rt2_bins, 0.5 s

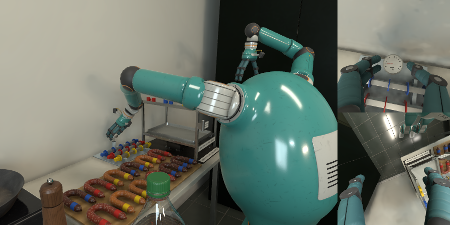R 329 -278 402, 0 0 -100, 0 100 0, 126, tips 0 -75 146, 12 74 147, -12 74 147. L 688 327 89, 51 30 -81, 50 -87 -1, 56, tips 0 38 145, 12 -36 146, -12 -36 147. Base. Camera -476 757 504, 81 -54 -23, -55 -83 1

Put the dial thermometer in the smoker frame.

0 128 128 128 128 128 128 0 128 128 128 128 128 128 128 128 128 128 128 128 128 128 128 180 128 122 128 128 134 128 128 134 127 128 128 128
